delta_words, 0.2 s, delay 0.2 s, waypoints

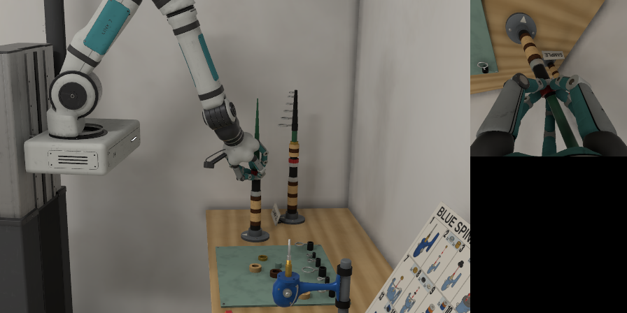R 59 482 1728, 39 75 54, 44 -66 61, 25, tips 0 -19 145, 17 -6 145, 14 14 145, -11 20 147, -20 -6 146. Camera 681, 0 25 97, 100 -1 0

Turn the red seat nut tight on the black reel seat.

R left 2 down 2 away 2 cw 15 close 15t500502499i497504499m495499498r501491497l506502497
